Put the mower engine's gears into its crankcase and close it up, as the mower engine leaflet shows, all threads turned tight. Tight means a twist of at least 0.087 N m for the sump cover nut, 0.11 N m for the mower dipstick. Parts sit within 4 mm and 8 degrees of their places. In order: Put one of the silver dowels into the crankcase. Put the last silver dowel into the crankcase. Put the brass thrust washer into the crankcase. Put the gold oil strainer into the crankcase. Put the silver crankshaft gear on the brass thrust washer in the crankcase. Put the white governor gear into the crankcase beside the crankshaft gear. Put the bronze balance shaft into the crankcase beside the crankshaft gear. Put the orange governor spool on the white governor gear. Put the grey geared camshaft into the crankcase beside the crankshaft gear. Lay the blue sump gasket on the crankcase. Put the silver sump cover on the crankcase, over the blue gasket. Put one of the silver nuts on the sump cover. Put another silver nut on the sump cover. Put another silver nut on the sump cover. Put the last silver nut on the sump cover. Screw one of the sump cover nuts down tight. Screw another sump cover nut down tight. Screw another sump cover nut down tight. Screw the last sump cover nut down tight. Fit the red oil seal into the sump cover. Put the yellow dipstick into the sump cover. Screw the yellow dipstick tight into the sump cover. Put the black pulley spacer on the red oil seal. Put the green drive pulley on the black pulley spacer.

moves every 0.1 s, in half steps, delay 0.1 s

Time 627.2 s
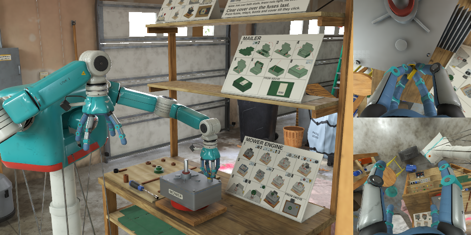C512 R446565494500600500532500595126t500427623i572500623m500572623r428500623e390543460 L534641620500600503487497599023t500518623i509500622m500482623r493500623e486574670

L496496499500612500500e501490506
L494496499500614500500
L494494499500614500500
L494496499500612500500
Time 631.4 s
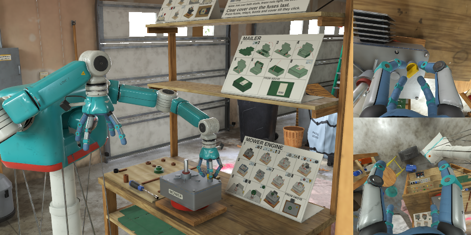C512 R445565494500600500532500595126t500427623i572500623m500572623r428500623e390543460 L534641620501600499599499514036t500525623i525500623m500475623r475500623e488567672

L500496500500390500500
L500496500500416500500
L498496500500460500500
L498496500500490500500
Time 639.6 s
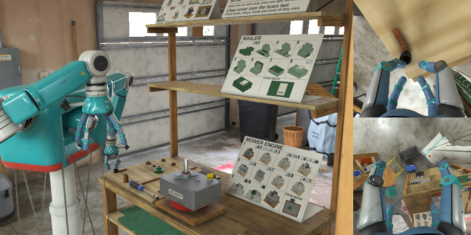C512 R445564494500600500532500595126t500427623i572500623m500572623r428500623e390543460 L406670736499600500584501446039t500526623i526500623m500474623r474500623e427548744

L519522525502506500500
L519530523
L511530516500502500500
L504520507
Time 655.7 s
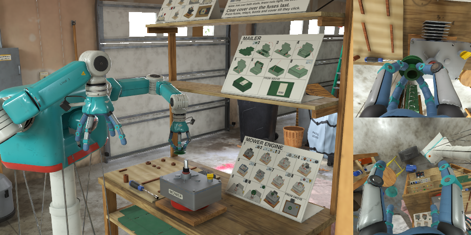C512 R445565494500600500532500595126t500427623i572500623m500572623r428500623e391543460 L503618649499600501600501497025t500519622i519500622m500481622r481500623e473553714

L524482417498506498500
L511518455
L503530485500502500500
L500516500
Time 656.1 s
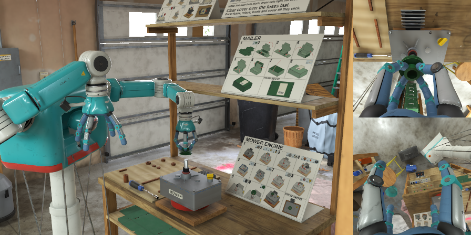C512 R446565494500600500532500595126t500427623i572500623m500572623r428500623e391543460 L509615632499600500600501493025t500519622i519500622m500481622r481500623e482555699

hold
L496496501
Li471501482r530501481
hold
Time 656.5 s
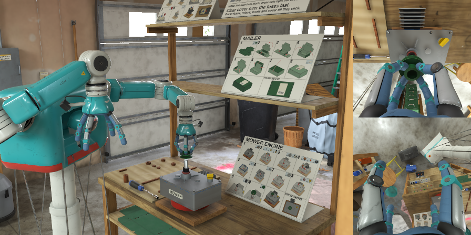C512 R445565494500600500532500595126t500427623i572500623m500572623r428500623e391543460 L509617632499600501600501493025t500519622i519500622m500481622r481500623e482557698

L498498500
L496506501
L496514501498500498500
L496514501
L498510500
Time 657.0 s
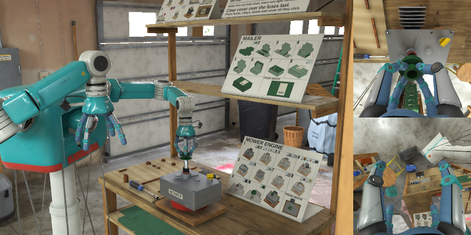C512 R445565494500600500532500595126t500427623i572500623m500572623r428500623e391543460 L509620632499600500600501493025t500519622i519500622m500481622r481500623e482558698

L498512500
L498516500
L498520500
L498520500
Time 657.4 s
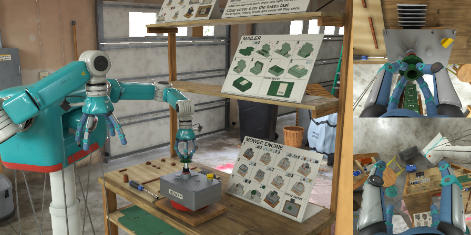C512 R445565494500600500532500595126t500427623i572500623m500572623r428500623e391543460 L509623632499600500600501493025t500519622i519500622m500481622r481500623e482560698

L498518502
L498518500
L498514500
L498510500
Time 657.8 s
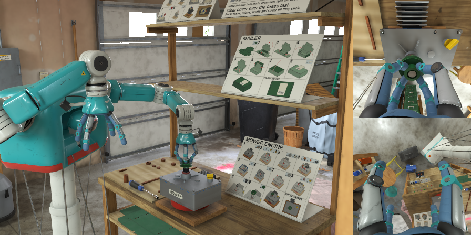C512 R445565494500600500532500595126t500427623i572500623m500572623r428500623e391543460 L509629632499600500600500493025t500519622i519500622m500481622r481500623e482563698

L498504500
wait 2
Lt500489495i484501493m500515493r517501492
Lt500499500i499500500m500501500r501500500
Lt500502500i501500500m500499500r499500500
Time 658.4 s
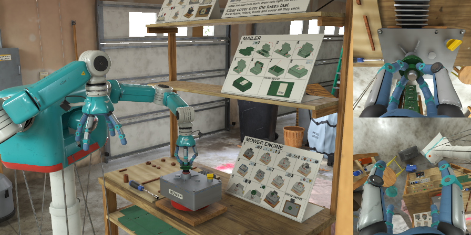C512 R445565494500600500532500595126t500427623i572500623m500572623r428500623e391543460 L509630632500600500600500493025t500520622i520500623m500481622r481500623e482563698

Lt500503500i502500500m500498500r498500500
Lt500503499i503500499m500497499r497500499
Lt500508500i508500500m500492500r491500500
Lt500509500i512500500m500490500r487500499
Li510500501m500491501r490500500
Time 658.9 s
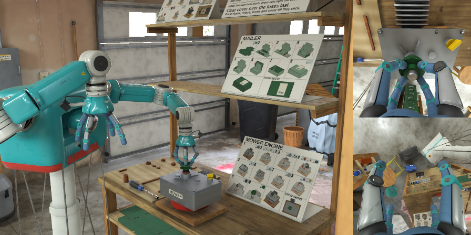C512 R445565494500600500532500595126t500427623i572500623m500572623r428500623e391543460 L509630632500600500600500493037t500526623i525500622m500475622r475500623e482563698

Li508500500
Li504500500r499500500
L498484500i501500500
L498460500i499500500
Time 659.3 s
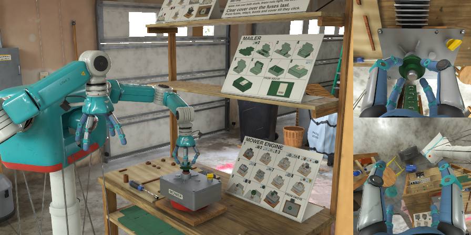C512 R445565494500600500532500595126t500427623i572500623m500572623r428500623e391543460 L509630632499600500600500493050t500532623i534500623m500468623r467500623e482563698

L496432501
L488412502
L464416505502500502500e495452517
L429440511e491460524
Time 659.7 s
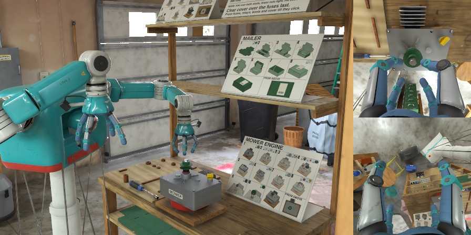C512 R445565494500600500532500595126t500427623i572500623m500572623r428500623e391543460 L507615632500600499600500493050t500532623i533500623m500468623r468500623e482557699

L405466515
L402482518
L415488515
L437492511
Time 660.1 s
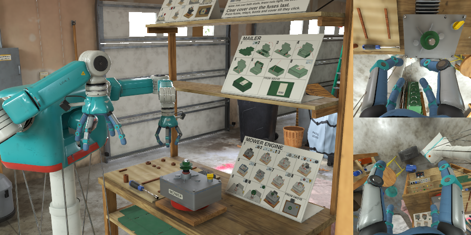C512 R445564494500600500532500595126t500427623i572500623m500572623r428500623e391543460 L488608634500600500600500493050t500532623i533500623m500468623r468500623e479551705

L460494506
L482496502
hold
L498498500
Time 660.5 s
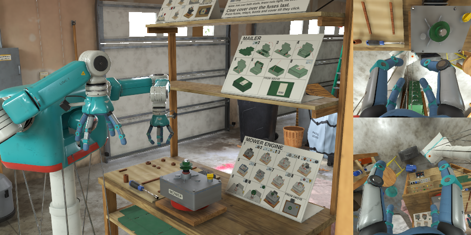C512 R445564494500600500532500595126t500427623i572500623m500572623r428500623e391543460 L481608635499600500600501493050t500532623i533500623m500468623r468500623e477550707

hold
hold
hold
hold
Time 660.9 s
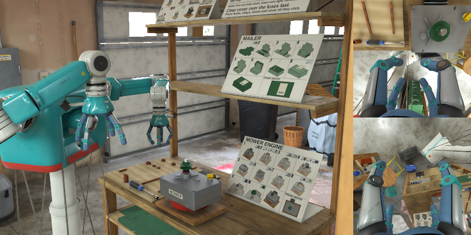C512 R445565494500600500532500595126t500427623i572500623m500572623r428500623e391543460 L481608635499600500600501493050t500532623i533500623m500468623r468500623e477550707

hold
hold
hold
hold
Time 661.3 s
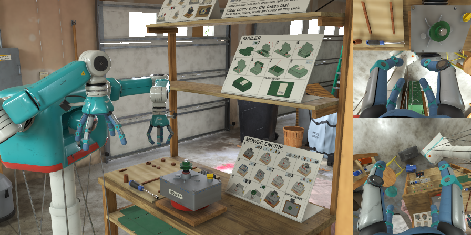C512 R445565494500600500532500595126t500427623i572500623m500572623r428500623e391543460 L481608635499600500600501493050t500532623i533500623m500468623r468500623e477550707

done
